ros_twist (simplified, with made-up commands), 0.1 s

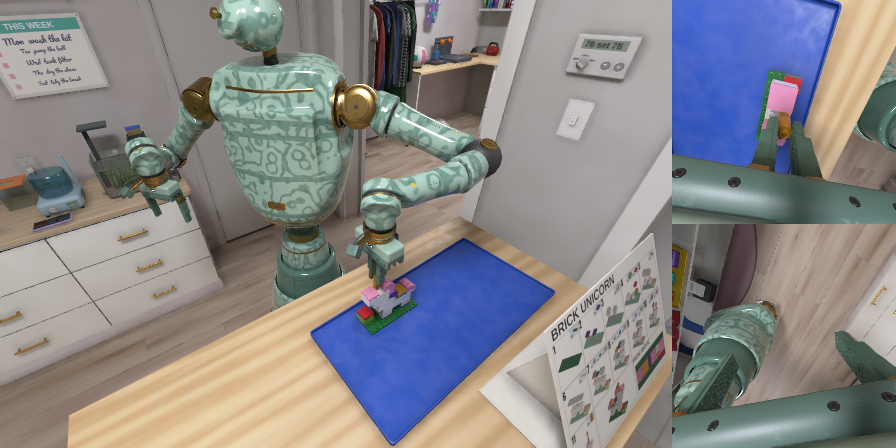R 241 -337 147, -3 0 -100, 0 -100 0, 110. L 325 342 158, 1 1 -100, -60 -80 -1, 14. Base. Camera 825 427 686, -76 -27 -60, -32 95 -3

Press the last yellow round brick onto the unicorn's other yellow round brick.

right_twist: {linear: {x: 0.000, y: 0.000, z: 0.000}, angular: {x: 0.00, y: 0.00, z: 0.00}}
right_gripper: {position: 0.110}
left_twist: {linear: {x: 0.006, y: -0.004, z: 0.014}, angular: {x: 0.00, y: 0.00, z: 0.00}}
left_gripper: {position: 0.000}
cmd_vel: {linear: {x: 0.000, y: 0.000}, angular: {z: 0.00}}
